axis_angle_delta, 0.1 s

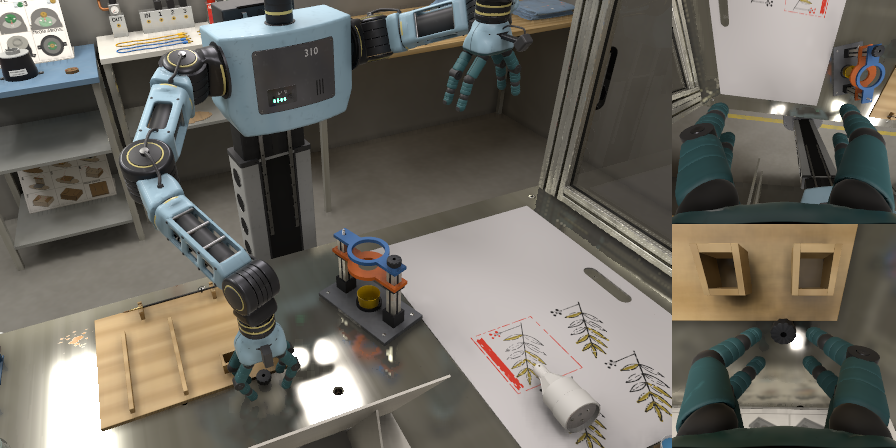R 579 -313 24, -1 0 -100, 11 99 0, 45, tips 19 -30 131, 19 31 131, -19 30 131, -19 -30 131. L 482 215 406, 0 0 -100, 0 -100 0, 112, tips 19 66 131, 19 -66 131, -19 -66 131, -19 66 131. Base. Camera 1202 -488 794, -73 38 -57, 49 87 -4

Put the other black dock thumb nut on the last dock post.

right position: 0.0 -0.1 -0.7; rotation: 0.17 -0.57 0.81 0.2; gripper: 4.4; thumb: 0.0 0.0 0.0; index: 0.0 0.0 0.0; middle: 0.0 0.0 0.0; ring: 0.0 0.0 0.0
left position: 0.0 0.0 0.0
base: 0.0 0.0 0.0
